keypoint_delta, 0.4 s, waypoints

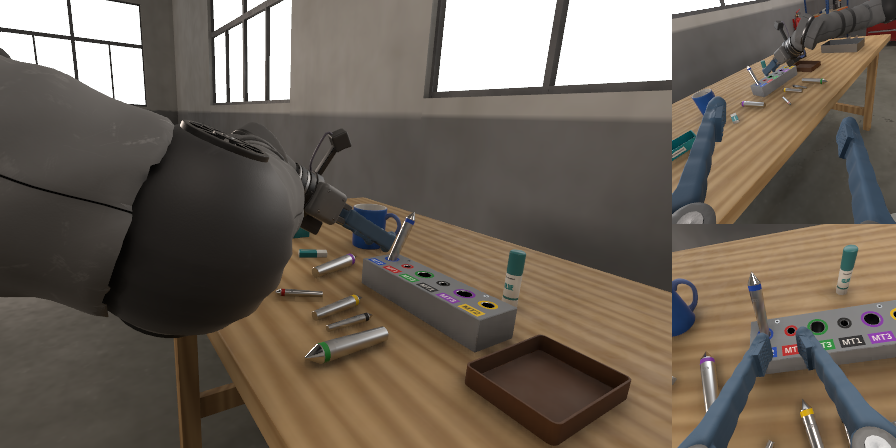R 76 179 630, 74 50 45, 52 -1 -85, 28. L -446 84 725, 95 13 -30, -33 37 -87, 124. Camera 286, 1 25 97, 100 -5 0

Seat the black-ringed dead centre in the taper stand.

R536480476401600440402600441 L500500500
